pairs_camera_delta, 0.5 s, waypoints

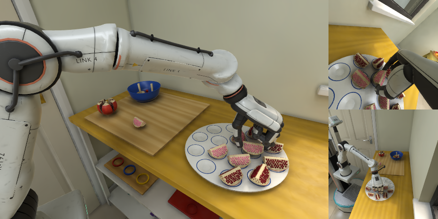R 296 115 573, 7 87 48, 97 6 -24, 37, tips 21 27 176, 21 107 178, 9 63 89, -15 61 80, -31 59 72. Base. Camera 452, -9 -87 -48

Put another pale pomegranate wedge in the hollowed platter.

position x=+1 y=+10 z=+7 rotation rx=+0.0 ry=+0.3 rz=-0.4 grip=+2 thumb thumb_x=+0 thumb_y=-1 thumb_z=+0 index index_x=+0 index_y=+1 index_z=+0 middle middle_x=+0 middle_y=+0 middle_z=+0 ring ring_x=+0 ring_y=+0 ring_z=+0 little little_x=+1 little_y=-1 little_z=+1 | base forward=+0 left=+0 turn_left=+0.0
